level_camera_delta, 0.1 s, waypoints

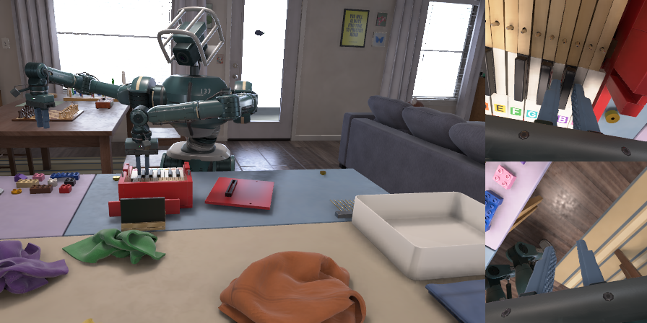R -776 331 1435, 0 100 1, -89 0 47, 28. L -342 450 1268, -2 100 9, -98 0 -20, 16. Base. Camera 507, 1 30 95, 100 -4 0

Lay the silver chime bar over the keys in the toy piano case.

R499500500499499500500 L500435500499500500500 B500500500
